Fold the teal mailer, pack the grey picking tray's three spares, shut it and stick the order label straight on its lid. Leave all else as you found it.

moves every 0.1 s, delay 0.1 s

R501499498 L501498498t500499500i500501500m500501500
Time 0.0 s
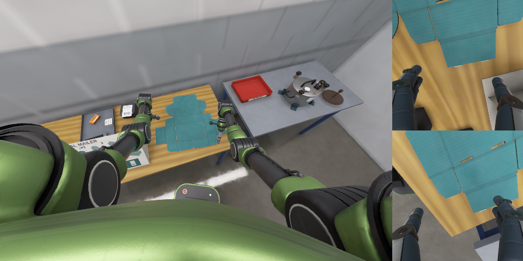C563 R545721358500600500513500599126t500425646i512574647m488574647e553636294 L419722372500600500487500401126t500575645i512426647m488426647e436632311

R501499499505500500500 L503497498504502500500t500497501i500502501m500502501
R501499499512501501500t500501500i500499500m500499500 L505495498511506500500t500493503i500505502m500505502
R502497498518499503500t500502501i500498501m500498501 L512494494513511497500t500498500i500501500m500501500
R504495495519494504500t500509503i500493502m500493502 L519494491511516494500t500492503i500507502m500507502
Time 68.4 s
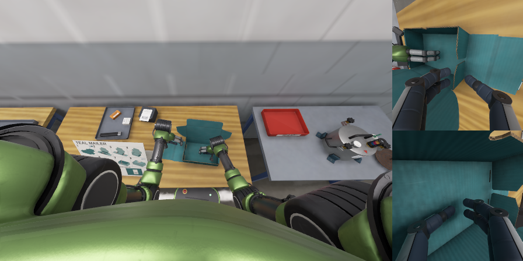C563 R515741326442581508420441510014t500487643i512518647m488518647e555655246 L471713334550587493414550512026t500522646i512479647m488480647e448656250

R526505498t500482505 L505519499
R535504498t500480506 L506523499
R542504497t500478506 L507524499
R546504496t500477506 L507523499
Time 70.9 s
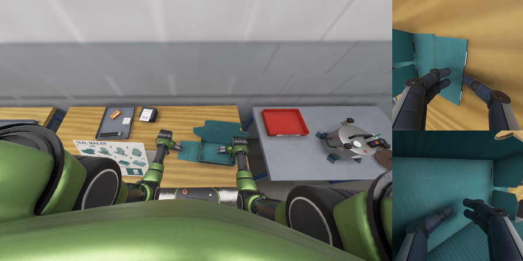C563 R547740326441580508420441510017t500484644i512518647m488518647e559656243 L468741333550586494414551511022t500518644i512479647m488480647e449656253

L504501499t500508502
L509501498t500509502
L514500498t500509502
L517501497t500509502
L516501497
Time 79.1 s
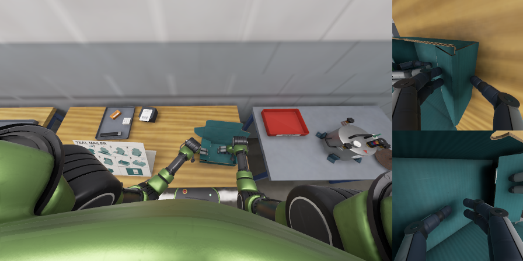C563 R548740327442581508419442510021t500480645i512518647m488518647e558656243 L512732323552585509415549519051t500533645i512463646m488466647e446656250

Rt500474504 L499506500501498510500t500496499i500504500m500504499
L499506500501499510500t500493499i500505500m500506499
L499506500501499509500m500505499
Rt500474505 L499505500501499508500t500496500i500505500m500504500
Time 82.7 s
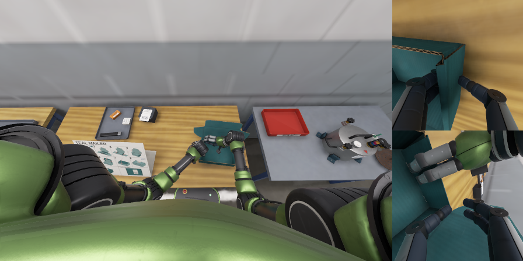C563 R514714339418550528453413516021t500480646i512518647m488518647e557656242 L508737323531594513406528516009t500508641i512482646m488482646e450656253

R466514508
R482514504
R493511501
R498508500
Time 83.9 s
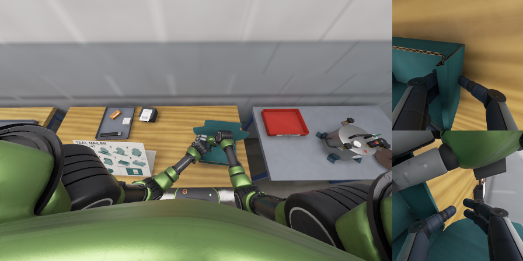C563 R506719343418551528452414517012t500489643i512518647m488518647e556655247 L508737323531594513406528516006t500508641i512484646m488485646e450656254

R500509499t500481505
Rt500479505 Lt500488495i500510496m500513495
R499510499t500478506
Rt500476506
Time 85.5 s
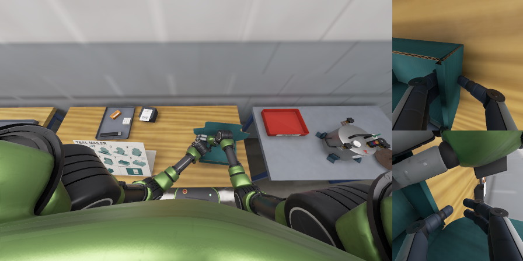C562 R507720343419551529451414517018t500483645i512518647m488518647e556655248 L508737324531594513406528516006t500508641i512484646m488485647e450656255

R499519498t500466503 Lt500502500i500497500m500497500
Li500498500
Rt500464504 Li500500499
Lt500500499i500501500
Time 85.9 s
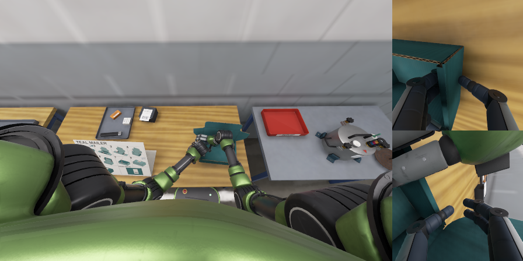C562 R507720344419552529451414516016t500485644i512518647m488518647e556655249 L508737324531594513406529517011t500510641i512483645m488482647e450656255

Rt500463504
Lt500499499
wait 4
L500501504
hold
Lt500498500
hold
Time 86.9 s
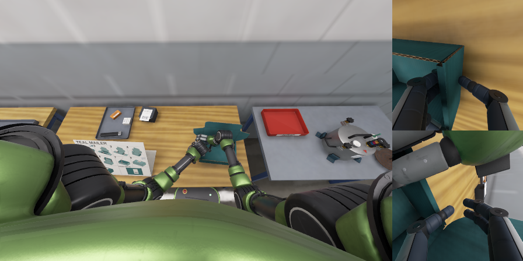C562 R507720344419552529451414517016t500485644i512518647m488518647e556655249 L508737324531594513406529517010t500509640i512483646m488482647e450656255

L499501503
Lt500499500
L500501503
R499515498 Lt500502500i500498500m500498500
R498509499
R498501499 Lt500503500
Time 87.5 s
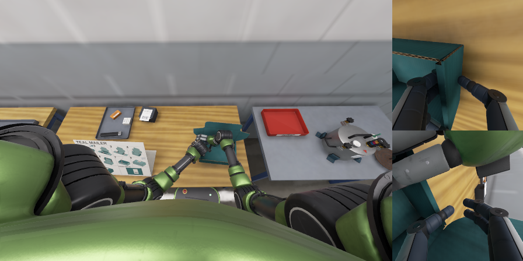C562 R507720344419552529451414517016t500485644i512518647m488518647e556655249 L508737324531594513406529517011t500509641i512482646m488481647e450656255

R498493498 Lt500504501m500498500
R502487497 L500497501t500507503i500499500
R516481495t500475501 L500483500t500508504i500498501
R533476492t500482500 L500467499t500507503
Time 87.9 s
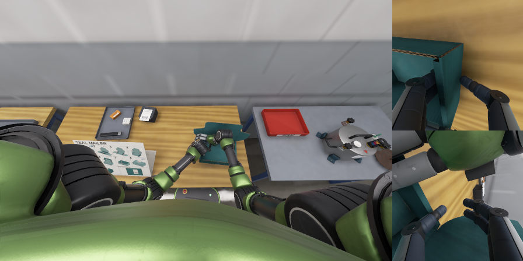C563 R506716342419551528452414517038t500463649i512518647m488518647e557655245 L508737323531594513406529516019t500515643i512480646m488479647e450656253

R548476489t500495500 L500455499
R555480487t500505500 L500451498
R558485487t500523499 L500451498t500502501
R558488488t500525497 L500454499
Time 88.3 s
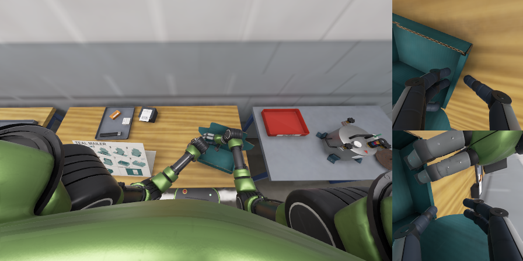C563 R521708339418550528453413516046t500455649i512518647m488518647e557656240 L508722323531594513406529516024t500520645i512479647m488478647e447656251

R559490488t500521497 L500469500
R554491489 L500484500t500501500
R538494492t500505499
hold
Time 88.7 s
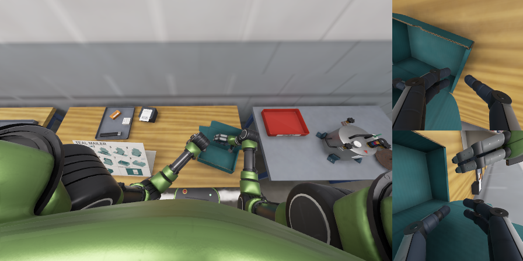C563 R540705335418550528453413516022t500479646i512518647m488518647e558656239 L508712323531594513406529516026t500522645i512479647m488478647e448656251

hold
L499500499
R500500499
hold
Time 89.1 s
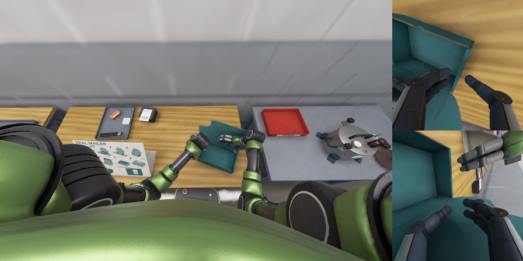C563 R543705335418550528453413516021t500480646i512518647m488518647e558656239 L508712323531594513406529516026t500522645i512479647m488478647e447656251

hold
hold
R499499497 L500500497
R498498496 L499499496
hold
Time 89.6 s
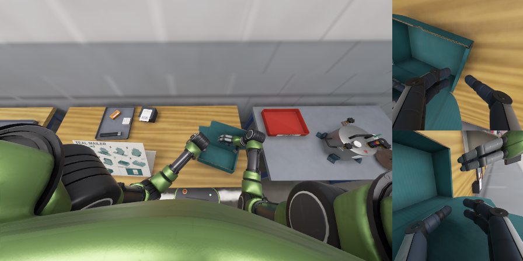C563 R543705334418550528453413516021t500480646i512518647m488518647e558656238 L508712323531594513406529516026t500522645i512479647m488478647e447656250

hold
hold
L500500499
hold
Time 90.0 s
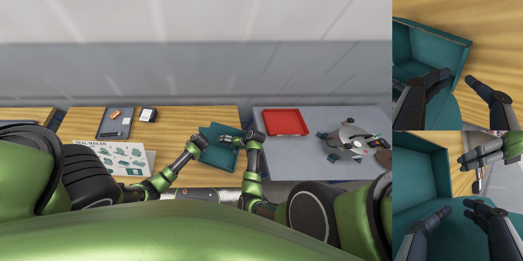C563 R543704334418550528453413516021t500480646i512518647m488518647e558656238 L508712322531594513406529516026t500522645i512479647m488478647e447656250

R500501497 L499500498
R501503485 L489496493
R501506470 L478492487
R501508457 L469487482
R500508451 L468486480
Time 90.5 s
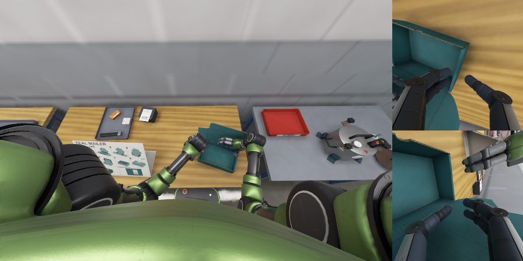C563 R543706326418550528453413516021t500480646i512518647m488518647e555656231 L502710319531594513406529516026t500522645i512479647m488478647e443655245

R498506450 L476489484
R497505452 L487494491
R498503465
R499502481
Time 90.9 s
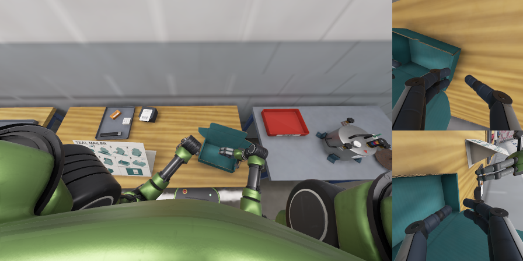C563 R543708312418550528453413516021t500480646i512518647m488518647e551654219 L497707316531594513406529516026t500522645i512479647m488478647e439655242

L500500500
hold
hold
hold
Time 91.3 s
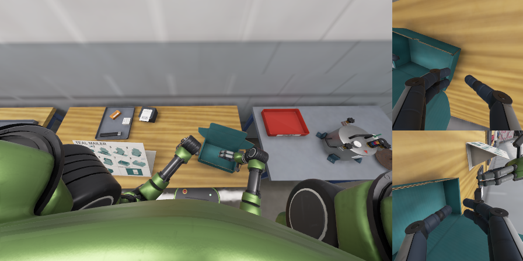C563 R543708310418550528453413516021t500480646i512518647m488518647e550653217 L496707316531594513406529516026t500522645i512479647m488478647e439655241

B499502498
B497507490
B494515478
B491524466
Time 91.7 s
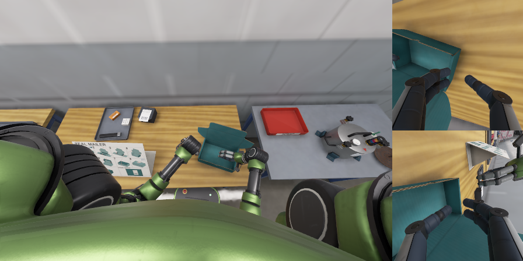C563 R542708310418550528453413516021t500480646i512518647m488518647e548653217 L496707316531594513406528516026t500522645i512479647m488478647e437655241

B488532455
B486539445
B484544436
B483549430
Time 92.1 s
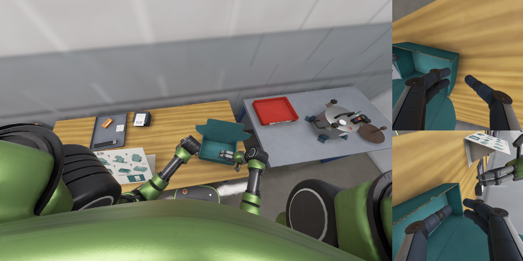C563 R542708310418550528453413516021t500480646i512518647m488518647e549653217 L496707316531594513406529516026t500522645i512479647m488478647e438655241

B482552426
B482554423
B482554422
B482553424
